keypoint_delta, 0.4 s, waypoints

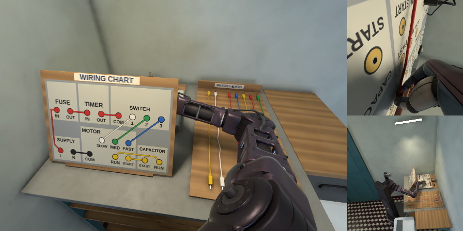R -53 436 585, 27 56 78, -94 0 33, 3, tips 12 28 105, 13 51 106, 5 37 62, -8 34 55, -18 33 50. Base. Head -45 42. Camera 484, 0 67 74, 100 0 0

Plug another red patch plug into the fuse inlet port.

R500500500496500502504500499t502516494i503484493m500500497r500500498l500500498 B500500500 E499500
